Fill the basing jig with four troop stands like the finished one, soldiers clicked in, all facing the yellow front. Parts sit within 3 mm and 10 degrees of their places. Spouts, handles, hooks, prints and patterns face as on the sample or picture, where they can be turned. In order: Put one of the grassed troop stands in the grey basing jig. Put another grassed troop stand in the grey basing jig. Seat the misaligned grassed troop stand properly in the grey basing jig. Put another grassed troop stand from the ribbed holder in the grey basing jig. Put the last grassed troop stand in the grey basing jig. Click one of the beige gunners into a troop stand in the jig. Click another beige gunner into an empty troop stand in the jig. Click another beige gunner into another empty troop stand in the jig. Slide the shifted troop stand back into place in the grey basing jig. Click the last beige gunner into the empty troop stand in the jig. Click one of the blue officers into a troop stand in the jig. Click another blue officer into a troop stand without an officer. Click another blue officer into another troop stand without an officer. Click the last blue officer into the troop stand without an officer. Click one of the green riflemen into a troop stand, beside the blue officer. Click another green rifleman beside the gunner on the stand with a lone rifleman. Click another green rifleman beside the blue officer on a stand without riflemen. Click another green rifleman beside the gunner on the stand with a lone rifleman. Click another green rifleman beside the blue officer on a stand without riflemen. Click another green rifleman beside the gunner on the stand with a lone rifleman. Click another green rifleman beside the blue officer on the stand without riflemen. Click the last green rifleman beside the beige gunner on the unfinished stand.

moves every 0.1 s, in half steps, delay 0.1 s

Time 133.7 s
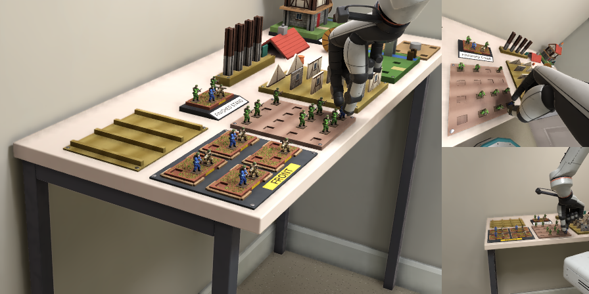C524 R561616576498600505469495595002t521550677i522583678m509562606r486557594l469556584e645476542

Rt500506500
hold
Rt500504498i500496498m500500498r500500499l501500499
R502500501i501496498m500500495r500500496l501500497
Rt501506498i501494498l501500496
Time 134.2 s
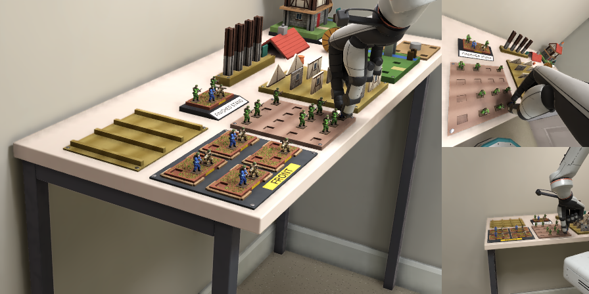C524 R561616576498600505469495595000t521552677i523581678m509562604r486557592l470556583e645476542

R500496500i501495499m500500495r500500496l500500496
R500482500m500500496r500501497l500501497
R500464500
R495448491r499502498
R486442478
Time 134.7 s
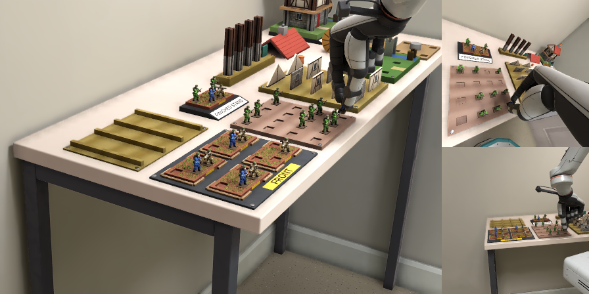C524 R560609576498600505469494595000t521553677i523581678m509563598r486558587l470557579e651475541

R470460455501502498500
R456484433
R444498415498504499500
R440502411498504499500
R440502406498504499500
